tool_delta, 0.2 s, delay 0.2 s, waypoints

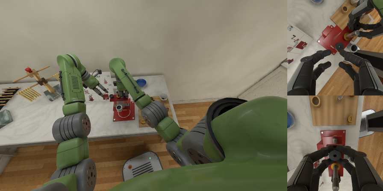R -135 559 419, 0 100 0, 8 0 -100, 6, tips 19 -11 146, 18 11 146, -18 9 146, -18 -9 146. L -276 518 407, 33 94 3, 67 -21 -71, 21, tips 18 19 147, 18 -18 146, -18 -18 146, -18 18 146. Base. Camera 845, 0 81 59, 100 0 0

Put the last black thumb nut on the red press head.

R500500509500500500494t500507497i501490496m501489495r501510496 L500500500501499500501t500499500i500500500m500500500r500500500 B500500500
